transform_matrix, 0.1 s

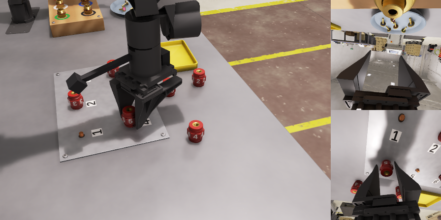R 379 -263 23, 0 1 -100, -61 79 1, 43. L 358 296 106, 89 -6 -46, 10 99 7, 75. Camera 395 -759 435, 8 78 -63, 99 -12 -2
right matrix: -0.795 -0.607 -0.005 0.379 -0.607 0.795 0.011 -0.263 -0.003 0.011 -1.000 0.023; gripper: 0.043
left matrix: -0.452 0.103 0.886 0.358 0.106 0.992 -0.062 0.296 -0.886 0.066 -0.459 0.106; gripper: 0.075

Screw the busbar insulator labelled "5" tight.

right matrix: -0.458 -0.889 -0.006 0.378 -0.889 0.457 0.011 -0.264 -0.007 0.011 -1.000 0.024
left matrix: -0.452 0.105 0.886 0.358 0.107 0.992 -0.063 0.296 -0.886 0.067 -0.459 0.106
